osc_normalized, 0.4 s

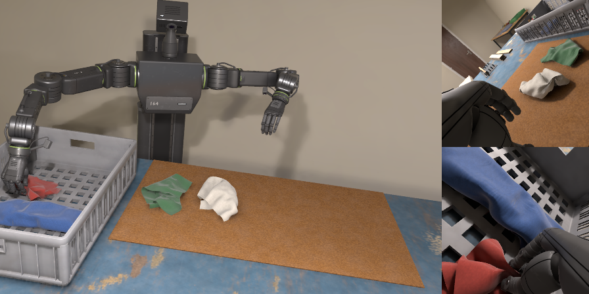R 586 -513 37, -25 9 -96, 91 -33 -26, 0, tips 13 29 105, 18 41 105, 2 41 105, -11 39 102, -23 40 92. L 448 322 188, 13 -11 -99, -78 61 -17, 40, tips 13 -13 104, 18 -66 105, 3 -65 105, -11 -66 102, -23 -68 92. Base. Camera 1901 -265 807, -87 25 -41, 23 97 10

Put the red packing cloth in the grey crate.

[0.019, -0.010, 0.020, 0.000, 0.000, 0.000, 0.15, -0.014, -0.243, 0.057, 0.015, 0.213, 0.037, 0.000, 0.180, 0.022, -0.001, 0.134, 0.004, -0.003, 0.150, 0.001, 0.000, 0.000, 0.000, 0.000, 0.000, 0.000, 0.01, 0.000, 0.000, 0.000, 0.000, 0.000, 0.000, 0.000, 0.000, 0.000, 0.000, 0.000, 0.000, 0.000, 0.000, 0.000, 0.000, 0.000, 0.000]
